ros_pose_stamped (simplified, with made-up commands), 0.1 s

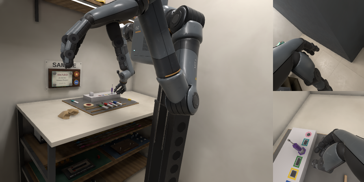R 2 -641 86, 51 -44 -74, -85 -39 -35, 18, tips 17 30 123, 25 65 125, 6 64 125, -13 40 66. L 421 358 384, 1 0 -100, -100 0 -1, 96, tips 17 13 122, 29 -106 123, 6 -107 125, -18 -107 121. Base. Camera 502 704 402, -46 -87 -20, -89 44 11
right_pose: {position: {x: 0.0022, y: -0.6410, z: 0.0861}, orientation: {x: 0.754, y: -0.551, z: 0.356, w: 0.029}}
right_gripper: {position: 0.0185}
right_thumb: {thumb_x: 0.0169, thumb_y: 0.0296, thumb_z: 0.1234}
right_index: {index_x: 0.0251, index_y: 0.0650, index_z: 0.1249}
right_middle: {middle_x: 0.0056, middle_y: 0.0641, middle_z: 0.1247}
right_ring: {ring_x: -0.0131, ring_y: 0.0402, ring_z: 0.0663}
left_pose: {position: {x: 0.4207, y: 0.3583, z: 0.3842}, orientation: {x: -0.708, y: 0.706, z: -0.003, w: 0.001}}
left_gripper: {position: 0.0960}
left_thumb: {thumb_x: 0.0169, thumb_y: 0.0127, thumb_z: 0.1219}
left_index: {index_x: 0.0291, index_y: -0.1060, index_z: 0.1235}
left_middle: {middle_x: 0.0056, middle_y: -0.1069, middle_z: 0.1246}
left_ring: {ring_x: -0.0180, ring_y: -0.1070, ring_z: 0.1210}
base: {forward: 0.0000, left: 0.0000, turn_left: 0.000}

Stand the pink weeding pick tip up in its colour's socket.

right_pose: {position: {x: 0.0101, y: -0.6270, z: 0.0812}, orientation: {x: 0.772, y: -0.578, z: 0.254, w: -0.071}}
right_gripper: {position: 0.0183}
right_thumb: {thumb_x: 0.0170, thumb_y: 0.0290, thumb_z: 0.1234}
right_index: {index_x: 0.0247, index_y: 0.0642, index_z: 0.1249}
right_middle: {middle_x: 0.0056, middle_y: 0.0638, middle_z: 0.1247}
right_ring: {ring_x: -0.0132, ring_y: 0.0402, ring_z: 0.0664}
left_pose: {position: {x: 0.4210, y: 0.3582, z: 0.3841}, orientation: {x: -0.708, y: 0.706, z: -0.003, w: 0.001}}
left_thumb: {thumb_x: 0.0168, thumb_y: 0.0126, thumb_z: 0.1220}
left_index: {index_x: 0.0291, index_y: -0.1059, index_z: 0.1235}
